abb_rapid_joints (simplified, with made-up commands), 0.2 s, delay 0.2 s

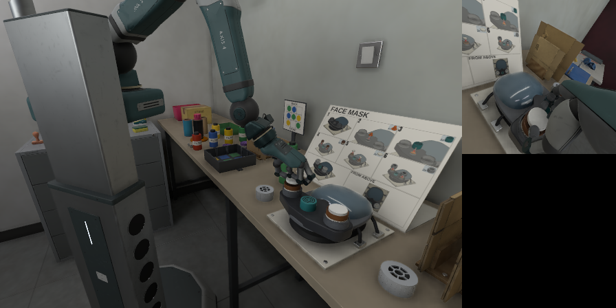R joints 90 51 115 -27 26, 92 -538 116, 27 -10 -96, -34 -94 0, 21, tips 17 22 106, 17 72 108, 6 44 68. Torso joints 781. Base. Camera -492 -613 420, 85 38 -36, 40 -92 -3
MoveAbsJ [89.6,51.2,115.5,-26.8,26.1], v10, fine, tool0;
g_MoveTo 21.0;
Set_thumb [17.0,21.8,106.3];
Set_index [16.6,71.5,108.0];
Set_middle [6.4,44.1,67.5];
Set_torso [780.9];
Set_base [0.0,0.0,0.0];

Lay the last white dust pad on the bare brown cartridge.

MoveAbsJ [89.4,52.2,115.1,-27.4,26.2], v20, fine, tool0;
g_MoveTo 18.7;
Set_thumb [16.9,23.6,105.6];
Set_index [16.8,68.8,107.2];
Set_middle [6.4,44.1,67.7];
Set_base [0.1,0.0,0.0];
